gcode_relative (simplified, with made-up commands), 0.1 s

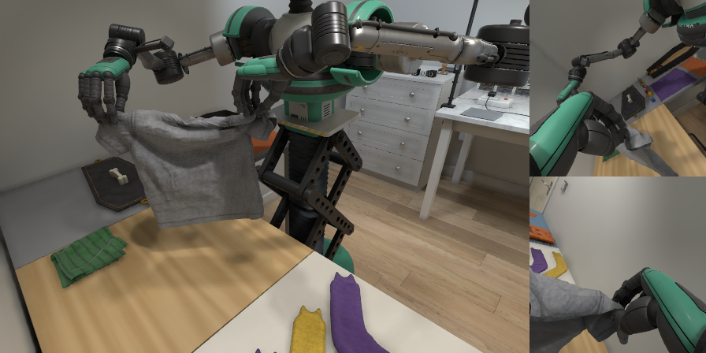R 577 -30 1138, 30 28 -91, 68 60 41, 0, tips 16 43 122, 20 57 125, 4 58 124, -13 53 122, -27 56 110. L 373 182 1145, 0 -37 -93, -2 93 -37, 0, tips 15 -44 122, 22 -57 126, 4 -54 124, -12 -51 122, -28 -53 109. Base. Camera 772 616 1330, -59 -63 -50, -71 70 -5

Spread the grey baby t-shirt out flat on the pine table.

T1 G91 G1 X-0.4 Y0.2 Z0.6
